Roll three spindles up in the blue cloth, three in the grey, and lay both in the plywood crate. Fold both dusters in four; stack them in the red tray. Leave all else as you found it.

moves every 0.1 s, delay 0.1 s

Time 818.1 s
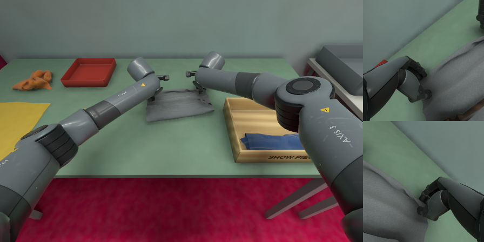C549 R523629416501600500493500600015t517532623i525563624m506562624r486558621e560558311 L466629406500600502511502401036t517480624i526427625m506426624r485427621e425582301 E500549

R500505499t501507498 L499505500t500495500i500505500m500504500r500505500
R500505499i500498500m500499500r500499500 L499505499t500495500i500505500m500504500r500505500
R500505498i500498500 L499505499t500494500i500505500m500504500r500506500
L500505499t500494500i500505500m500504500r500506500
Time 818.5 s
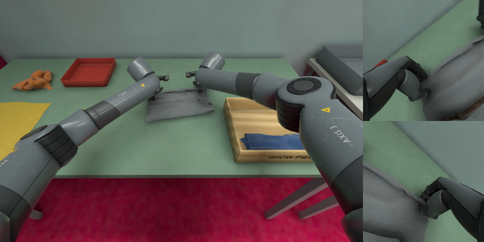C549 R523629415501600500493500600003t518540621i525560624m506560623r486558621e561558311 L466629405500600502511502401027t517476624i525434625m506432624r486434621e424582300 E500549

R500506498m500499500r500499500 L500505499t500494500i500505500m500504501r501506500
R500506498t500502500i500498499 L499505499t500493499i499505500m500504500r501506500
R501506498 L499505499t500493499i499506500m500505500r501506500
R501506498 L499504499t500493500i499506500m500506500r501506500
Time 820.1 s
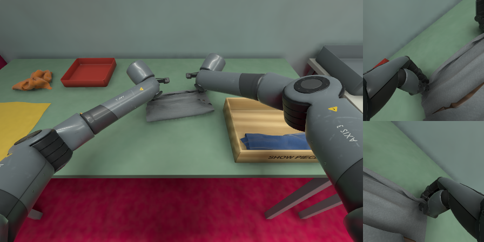C549 R523629414500600500493500600000t518542621i524557623m506557623r487555621e564557311 L466629402500600502511502401000t516463625i524450625m506449624r487453621e421584298 E500549

L500504499
hold
R501506499 L500505500
hold
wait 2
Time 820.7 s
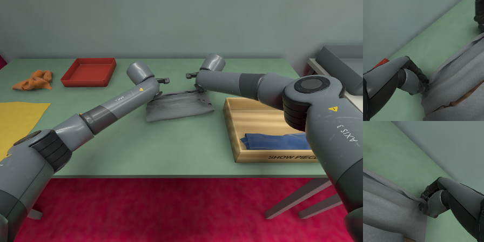C549 R523629414500600501493499600000t518542621i524557623m506557623r487555621e564557311 L466629401500600502511502401000t516463625i524450625m506449624r487453621e421584298 E500549

hold
R501505499
R500504499 L500504500
R500502500 L500502500499500501500
R500500500499499500500 L500501500
R500498499 L501499500
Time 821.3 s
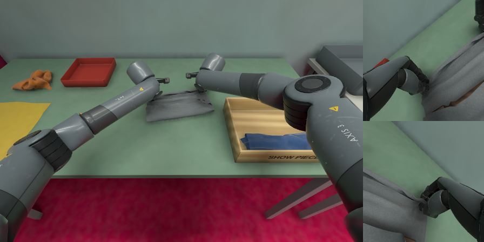C549 R523629413500600500493500600000t518542621i524557623m506557623r487555621e564557311 L466628401500600502511502401000t515463625i524450625m506449624r487453621e421584298 E500549

R500496499499499500500 L501496499499500500500
R500493498500499500500 L501494498
R500492498500498500500 L501493498
R500493497 L501493498
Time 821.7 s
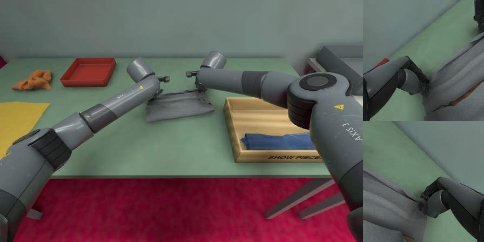C549 R523627412501600500491501600000t518542621i524557623m506557623r487555621e566555310 L467627400500600501511501401000t515463625i524450625m506449624r487453621e421583298 E500549

R499493497500499500500 L502493498499499500500
R500494498500499500500 L502494498
R500495498500498501500 L502495498
R500496498 L500497498499500500500
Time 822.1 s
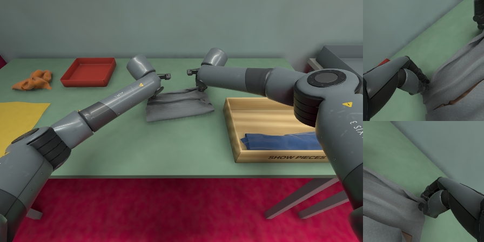C549 R523624411500600499489501599000t518542621i524557623m506557623r487555621e568553310 L467624399500600500512500401000t515463625i524450625m506449624r487453621e421582298 E500549

L500498499
R500499499
hold
hold
hold
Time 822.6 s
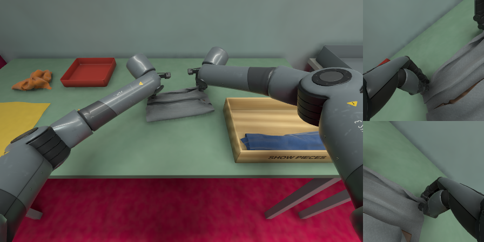C549 R523623411500600499488500599000t518542621i524557623m506557623r487555621e569553310 L467623399500600499512499401000t515463625i524450625m506449624r487453621e421582298 E500549

L500499499
R500499498 L500498498
R501498497 L500498497500499500500
R501497496 L501497497
R500496495 L501496496
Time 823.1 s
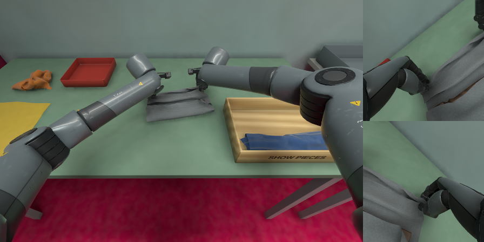C549 R523623410500600500488500599000t518542621i524557623m506557623r487555621e570552310 L468623398500600499513499401000t515463625i524450625m506449624r487453621e420582298 E500549

R501496495500499500500 L500496496
R501496496 L500496496
R500496496 L500496496
R501496495 L501496496501499500500
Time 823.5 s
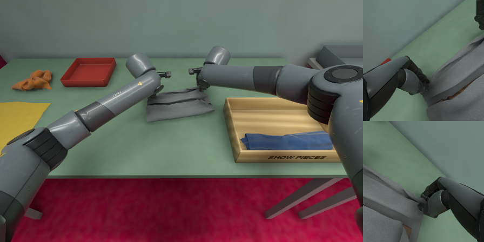C549 R523621408500600500487500599000t518542621i524557623m506557623r487555621e573551309 L468621397500600499513499401000t515463625i524450625m506449624r487453621e419582298 E500549

R501497495 L501496496
R501497495 L501496496
R501497495500499499500 L501496496
R501496496 L500497496
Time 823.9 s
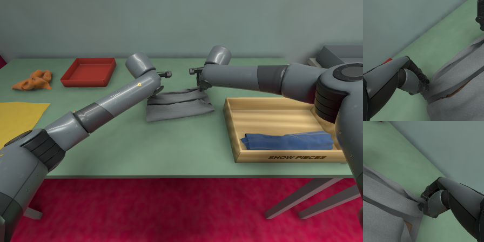C549 R524619406500600500487500599000t518542621i524557623m506557623r487555621e576549308 L468619395500600500514500401000t515463625i524450625m506449624r487453621e418583297 E500549

R500497495 L500497495
R501497495 L501497495
R501497495 L501496496500499500500
R501497495 L501496496
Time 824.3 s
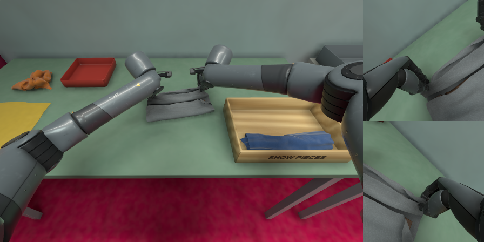C549 R524618404501600500486500599000t518542621i524557623m506557623r487555621e578548308 L468618393500600500514500401000t515463625i524450625m506449624r487453621e417583296 E500549

R500497495e504493498 L501497495
R501497495 L500498495
R501497495500499500500 L501497495
R501498495 L501497495
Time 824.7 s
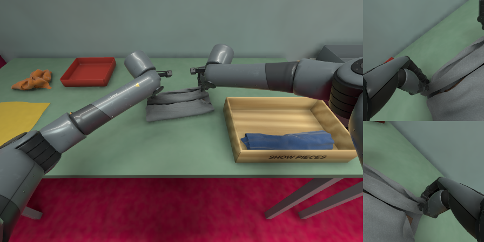C549 R524616402501600500486500599000t518542621i524557623m506557623r487555621e580545307 L469616391500600500515500401000t515463625i524450625m506449624r487453621e416583296 E500549

R501498494 L501498495
R501498494 L501498495500499500500
R501498495 L501498495
R501498495 L501498495
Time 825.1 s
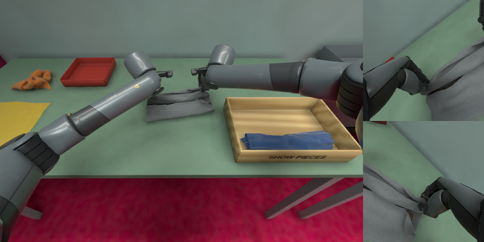C549 R525616399501600500485500599000t518542621i524557623m506557623r487555621e582544306 L469615389500600500516500401000t515463625i524450625m506449624r487453621e415583295 E500549

R501498495 L501498495e496497499
R501498495 L500498495
R501498494500499500500 L500498495
R501498494 L501499494
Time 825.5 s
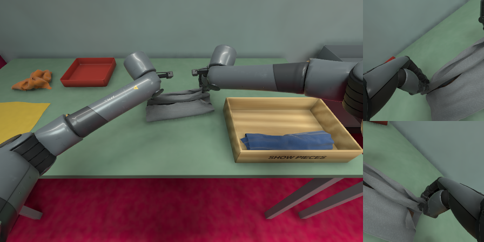C549 R525615397501600500485500599000t518542621i524557623m506557623r487555621e584544305 L469615387500600500516500401000t515463625i524450625m506449624r487453621e413583294 E500549

R501498494 L501498495
R501499494499500500500 L502498495499499500500
R501499495 L502498495
R501499495 L501499494
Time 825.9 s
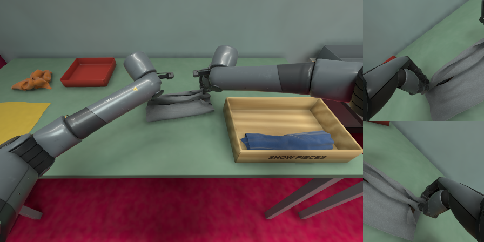C549 R525614395501600499484501599000t518542621i524557623m506557623r487555621e586543304 L470614384500600500516500401000t515463625i524450625m506449624r487453621e413583294 E500549

R501499494 L500500494
R501500494499499500500 L501500494
R501500494 L501500495
R501500495 L501500495499500500500
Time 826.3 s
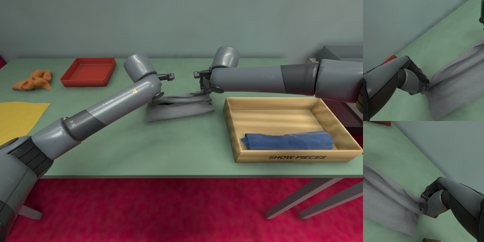C549 R526614392501600499484501599000t518542621i524557623m506557623r487555621e588542303 L470614382500600500516500401000t515463625i524450625m506449624r487453621e412584293 E500549

R501500495 L501500494
R501500494 L501500494499499500500
R501501494499499500500 L500500495
R501501494 L501500495
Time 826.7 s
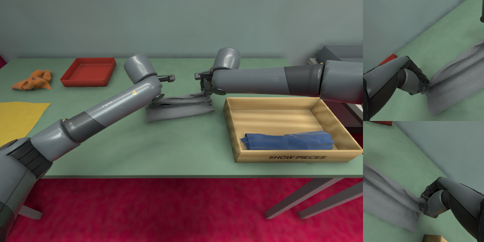C549 R526614390501600498483502599000t518542621i524557623m506557623r487555621e590542302 L471614380500600498517498402000t515463625i524450625m506449624r487453621e411585292 E500549

R501500495499500500500 L501501494499500500500
R501500494 L501501494
R501501494499500500500 L501501494
R501501495 L501501494499500499500
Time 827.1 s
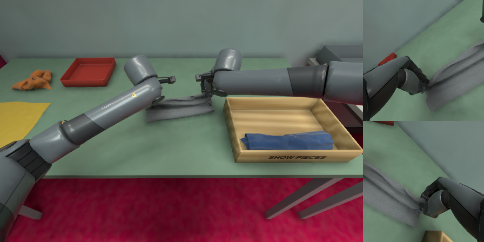C549 R527615387501600497483503598000t518542621i524557623m506557623r487555621e591541301 L471615377500600497517497402000t515463625i524450625m506449624r487453621e411585292 E500549

R501501495499500500500 L501501495
R501501494 L501501495499499500500
R501502494499499499500 L501501495
R501502495 L501502495499500500500
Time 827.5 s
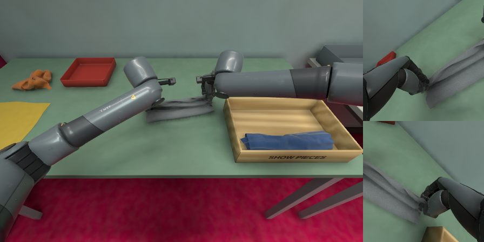C549 R527615385501600496483504598000t518542621i524557623m506557623r487555621e593541300 L472615375501600496518496402000t515463625i524450625m506449624r487453621e410586291 E500549

R500502495499500500500 L501502495
R500502495498500500500 L501502495498500500500
R501502495 L501503495
R501502496499500500500 L501503495499500500500
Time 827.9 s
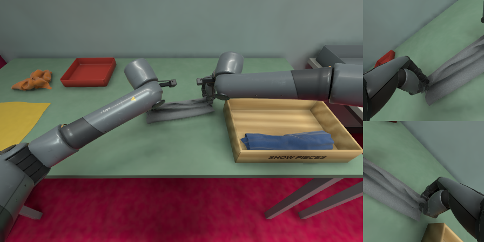C549 R528616383501600494482506598000t518542621i524557623m506557623r487555621e594541300 L472616373501600494518494402000t515463625i524450625m506449624r487453621e410587290 E500549

R501502495498500500500 L500503495499500500500
R501502495 L500502495498500499500
R501502495499500499500e501496499 L501502495
R501503495498500499500 L501502495498500500500
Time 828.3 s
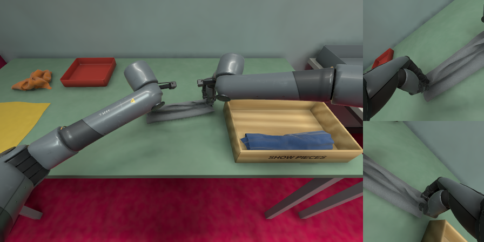C549 R528618381502600492482508598000t518542621i524557623m506557623r487555621e594541299 L472617370502600492518492402000t515463625i524450625m506449624r487453621e410588289 E500549

R501502496 L501503495498500500500
R501503496498500500500 L501503496498500500500
R501503495 L501503496
R501503495498500500500 L501503495498500499500
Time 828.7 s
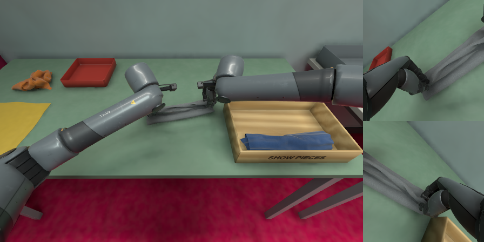C549 R528619379502599489482511598000t518542621i524557623m506557623r487555621e594541299 L473619368502599490518489402000t515463625i524450625m506449624r487453621e410588289 E500549

R501503496498500499500 L501503495498500499500
R500502497498500499500 L501502496498500500500
R500501497 L500502497
L500501498499500500500
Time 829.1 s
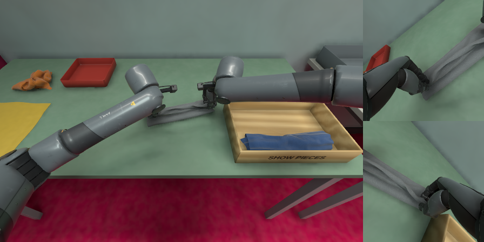C549 R529620377503599487482514597000t518542621i524557623m506557623r487555621e594541299 L473620366502599487518487403000t515463625i524450625m506449624r487453621e410589288 E500549

hold
L500500500
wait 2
R500500499499500500500
hold
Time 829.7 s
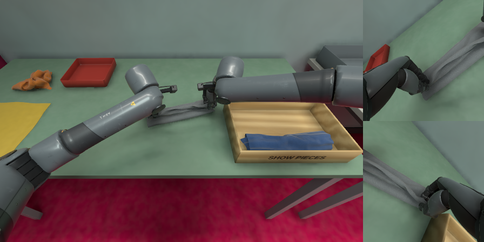C549 R529620377503599486482514597000t518542621i524557623m506557623r487555621e595541299 L473621366503599486518486403000t515463625i524450625m506449624r487453621e410589288 E500549

R500500498499500500500 L500500500499500500500
R501500497498500500500 L500500500498500499500
R501500496497499500500 L500501500497499499500
R501500495497499499500 L500501500497499500500
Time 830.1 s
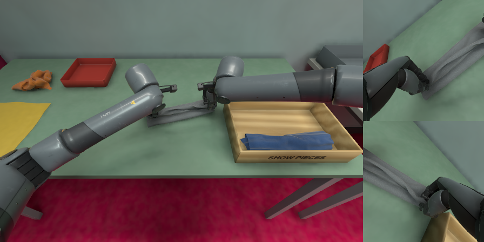C549 R529621376503599484482516597000t518542621i524557623m506557623r487555621e594541299 L473621366503599485518484403000t515463625i524450625m506449624r487453621e410589288 E500549

R502501495497499499500 L500500501497499499500
R501501495496499500500 L500500500496499499500
R501500496497499500500 L500501500
R501500496497499499500 L500501500497500500500
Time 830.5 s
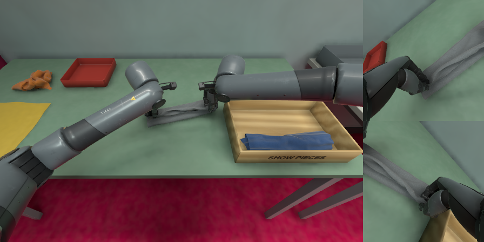C549 R530621373504598479481521596000t518542621i524557623m506557623r487555621e594540299 L473621366504598480520479404000t515463625i524450625m506449624r487453621e411589290 E500549

hold
R500500498 L500499501499499499500
R500500499499499500500
hold
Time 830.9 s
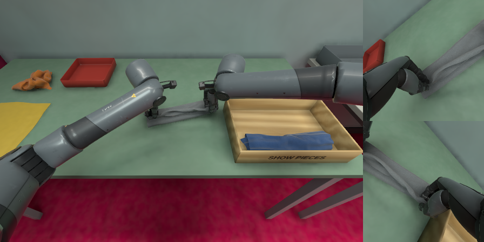C549 R530621372505597477480524595000t518542621i524557623m506557623r487555621e594540299 L473621366505597477520476405000t515463625i524450625m506449624r487453621e412589290 E500549

R500500500500500500500
hold
hold
hold
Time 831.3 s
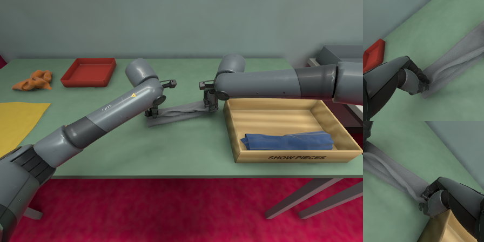C549 R530621372505597476480524595000t518542621i524557623m506557623r487555621e594540299 L473621366505597477520476405000t515463625i524450625m506449624r487453621e412589290 E500549

R500499498t500499500i500500501m500502500r500502500 L500500498t502488496i500504498m500500499r500497501
R500499497t500491502i501506501m500507501r499508500 L500499497499500500500t502500498i501491501m500491500r499492500
R501499497499500500500t499484502i501511501m500511501r499514500 L500499497t502510499i501484501m500487500r498481501
R501499496t499484502i501511501m500511501 L500499497499500500500t502513500i502482500m500486501r499485500
R500499497r499508500 L500499496t500512500i501486498m500490500r499492499
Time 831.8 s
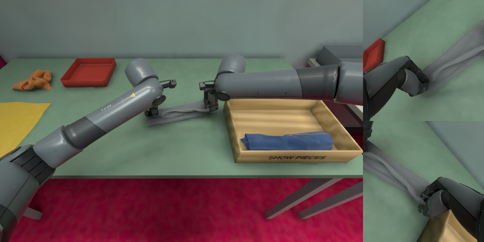C549 R530621371505597475480525595013t517534623i525563624m506563624r486562621e595540299 L473621366505597476520475405005t517464623i524444627m506441624r487444621e412589290 E500549

R500500497i500503500m500503500 L500498496499499500500i501493499m500494500r499494499
R501500496499500499500 L501498497t500502500i500498500
R501499496 L501499497499500500500
R500499497 L500499497
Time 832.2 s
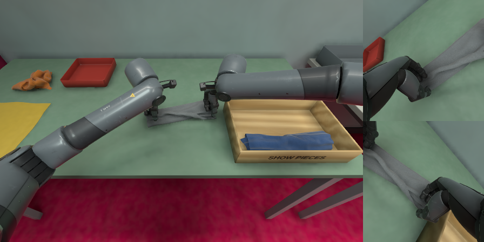C549 R530621370506597475480526594029t516524624i526569625m506570624r485570621e595539298 L473621364506597475521474406028t517476623i526431625m506431624r486432620e412589290 E500549

R500499497 L500499497499500500500
R501499496499500500500 L500498497499499500500
R501499496 L501498496
hold
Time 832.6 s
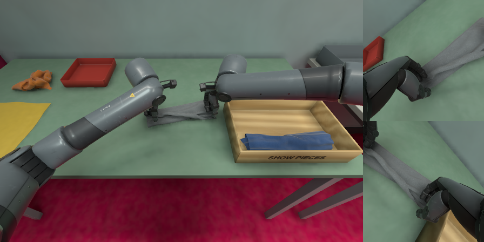C549 R531620368506596474480527594030t516524624i526570625m506570624r485570621e596539298 L474620363506596473521473406028t517476624i526431625m506431624r485431621e412589290 E500549

hold
R500500500
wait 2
L500500499499500500500
R500500499499500500500
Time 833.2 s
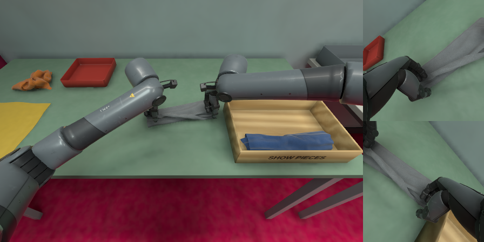C549 R531620368506596473480527594030t516524624i526570625m506570624r485570621e596539298 L474620362506596473522473406028t517476624i526431625m506431624r485431621e412589290 E500549

L501500498499500500500
R499500499499500500500 L501500496
R499501498498500499500 L501500495498500499500
R499501497497500499500 L501500494
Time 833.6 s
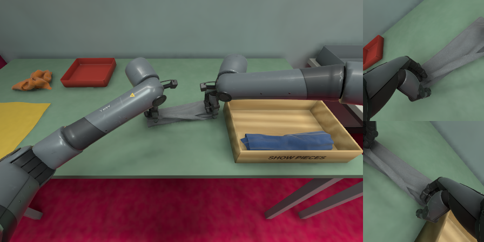C549 R531620367506596472480528594030t516524624i526570625m506570624r485570621e596539298 L474620361506596472522471407028t517476624i526431625m506431624r485431621e412589290 E500549

L502500495498500499500
R500500498498500500500 L502500495498500500500
R499501497498500500500 L502500495498500500500
R499501498498500500500 L502500494498500500500
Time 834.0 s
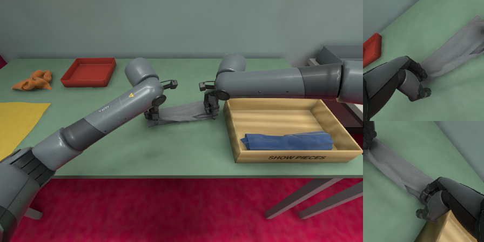C549 R530621366507595469480532593030t516524624i526570625m506570624r485570621e595539298 L475620359507595469521468408028t517476624i526431625m506431624r485431621e412590289 E500549

R499501498 L501500494498500499500
R499502497499500499500 L501501495
R500502497e498497501 L501501495499500500500e497499500
R500502497 L502500494
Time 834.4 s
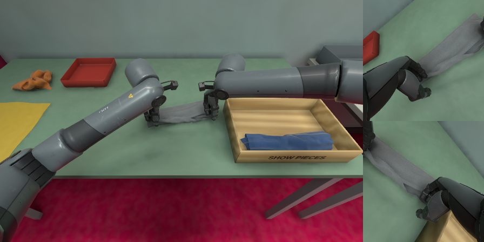C549 R530621365507594467480534592030t516524624i526570625m506570624r485570621e595539299 L475620356508594467521466408028t517476624i526431625m506431624r485431621e412591289 E500549

R500501498 L502500494
R500502497 L502500494
R500502497 L501500495
R500502497 L501501495
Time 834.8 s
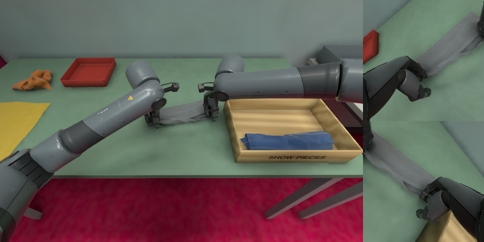C549 R530622364507594467481534592030t516524624i526570625m506570624r485570621e595538299 L476620354508594466521465409028t517476624i526431625m506431624r485431621e411590288 E500549

R500502498 L501501494
R500502498 L502501494
R499501497 L502502495
R499501496 L501503495
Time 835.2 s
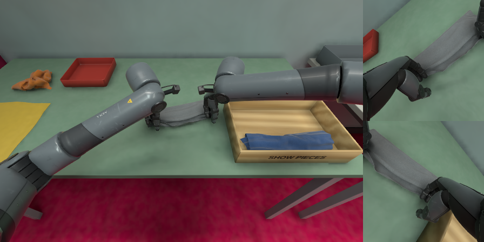C549 R530623363507594467481534592030t516524624i526570625m506570624r485570621e595538298 L477620351508594466521465409028t517476624i526431625m506431624r485431621e411591287 E500549

R500501496 L501503495
R500502497 L501502496
R500502497 L502502496
R500502497 L502503495
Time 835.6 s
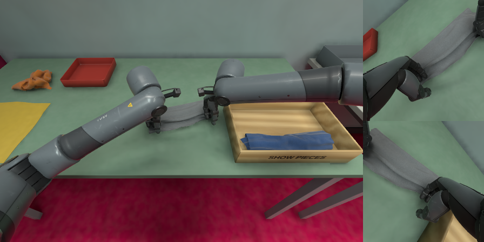C549 R530623361507594467481534592030t516524624i526570625m506570624r485570621e596539298 L477622349508594466521465409028t517476624i526431625m506431624r485431621e410592286 E500549

R500501497 L501504495
R500501496 L501503495
R500501495 L501503495
R500501496 L501502495
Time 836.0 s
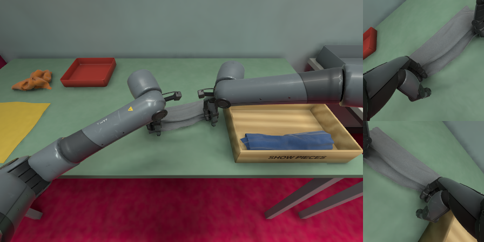C549 R530624360507594467481534592030t516524624i526570625m506570624r485570621e596539298 L478623347508594466521465409028t517476624i526431625m506431624r485431621e410593285 E500549

R500501496 L502502495
R499501495 L502502495
R499501494 L501502495
R500500495 L501502494
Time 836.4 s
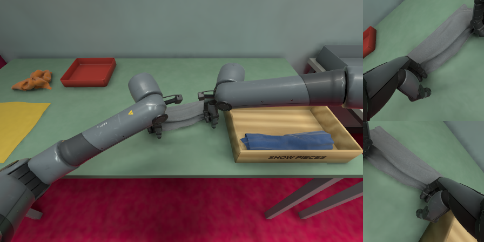C549 R530625358507594467480534592030t516524624i526570625m506570624r485570621e597539297 L479624345508594466521465409028t517476624i526431625m506431624r485431621e410594284 E500549

R501500495 L501501494
R500500495 L502501495
R500501497 L501501497
R500500498 L501501498
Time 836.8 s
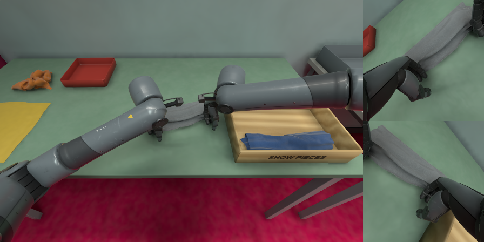C549 R530625356507594467481534592030t516524624i526570625m506570624r485570621e598539296 L479625343508594466521465409028t517476624i526431625m506431624r485431621e409595283 E500549

R500500499
hold
hold
R500494499 L500494499
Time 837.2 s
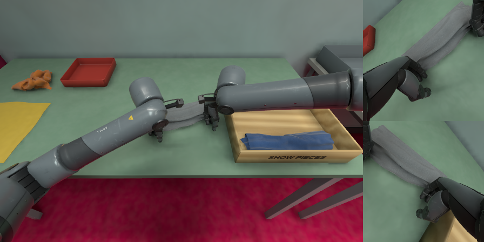C549 R530625355507594467481534592030t516524624i526570625m506570624r485570621e598539296 L479625342508594466521465409028t517476624i526431625m506431624r485431621e409595283 E500549

R500488498 L500488498
R500486498 L500485498e497492505
R500487498 L500487498e495489506
R500492499 L499492499
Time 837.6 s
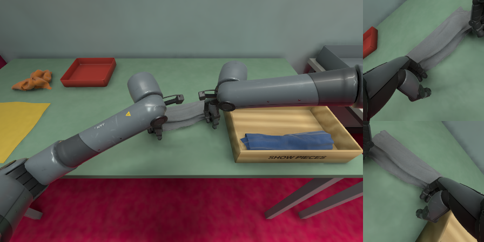C549 R530620355507594467481534592030t516524624i526570625m506570624r485570621e599537295 L479620342508594466521465409028t517476624i526431625m506431624r485431621e409593284 E500549

hold
R500500500 L500500500
hold
Rt500498500i500502500m500502500r500502500 Lt500502500i500498500m500498500r500498500
R499499502t500492500i501508500m500508500r499508500 L500499502501500500500t500507500i501493500m500492500r499492500
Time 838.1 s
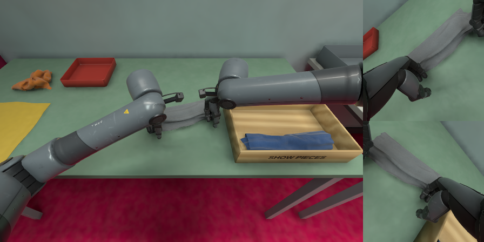C549 R530619355507594467481534592030t516524624i526570625m506570624r485570621e600536295 L479619341508594466521465409029t517476624i526431625m506431624r485431621e408592285 E500549

R499498505502499501500t500487500i501513500m500513500r499513500 L499498505502499501500t500513500i501487500m500487500r499487500
R498496510504498502500t500483500i502516500m500516500r499514500 L498497510504499501500t500516500i502484500m500484500r499485501
R497495515506498502500t500482500i502517500m500517500r498517500e497498502 L497495513506499501500t500518500i502483500m500483500r498483500
R496493518507499502500t500482500i501514500m500517500r498518500 L496494517508499502500t500518500i502483500m500483500r499484500
